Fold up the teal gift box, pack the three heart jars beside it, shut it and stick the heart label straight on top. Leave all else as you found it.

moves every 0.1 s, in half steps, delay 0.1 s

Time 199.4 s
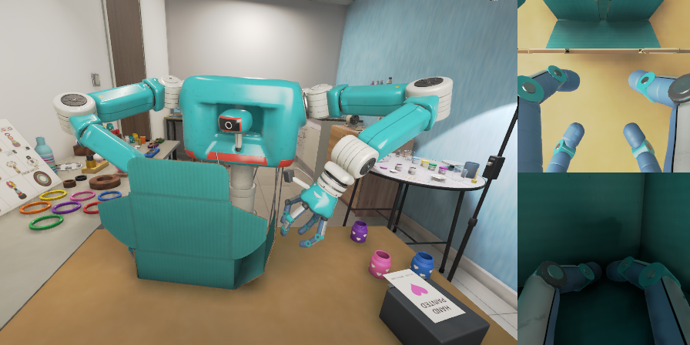C519 R433601366510591459424480438012t500488622i512500622m500514623r486500622e369521414 L520577366453588504443466575058t500536623i536500623m500465623r464500623e598499400

L420510503e445504459
L412496504e435492457
L414492504498500498500e432492461
L424494506499500494500
L432500505500500488500
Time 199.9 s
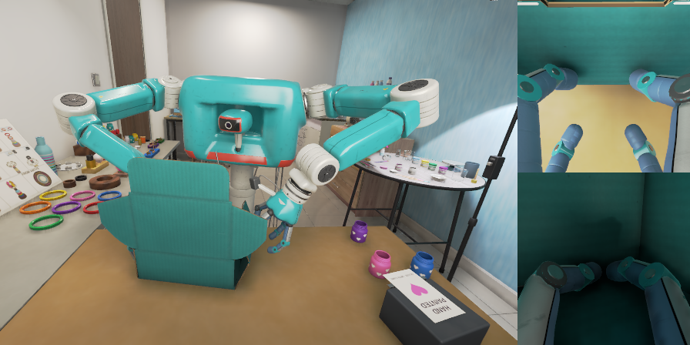C519 R433601366510591459424480438012t500488622i512500622m500514623r486500622e369521414 L499580368454589503443467575059t500536623i536500623m500464623r464500623e582499389

L442512503500500480500
L453524503497500471500
L465536502497500463500
L475544501498500459500i502500501
L488532500497500471500i502500501
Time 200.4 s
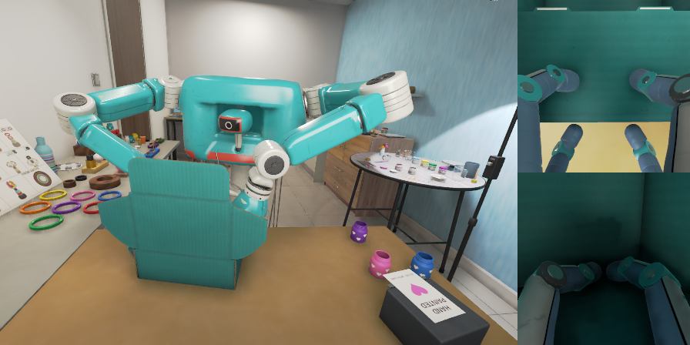C519 R433601366510591459424480438012t500488622i512500622m500514623r486500622e369521414 L487586369477597502437483576059t500536623i535500623m500464623r464500623e558498383

hold
Li501500501
hold
L500502498t500497500i497500500r503500500
L503512494496500501500t500495500i495500500r505500500
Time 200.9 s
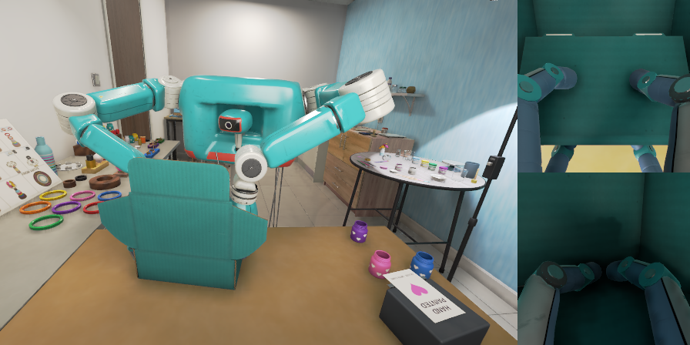C519 R433601366510591459424480438012t500488622i512500622m500514623r486500622e369521414 L486588369486599500436490576059t500536623i537500623m500463623r463500623e554498382

L504522491489500504500i494500500r501500500
L506526489485500503500t500495500i499500500r499500500
L507528487483500503500t500494499i492500498m500510498r509500498
L507524487483500503500
L506516489485500503500t500494498i491500498m500509498r510500498
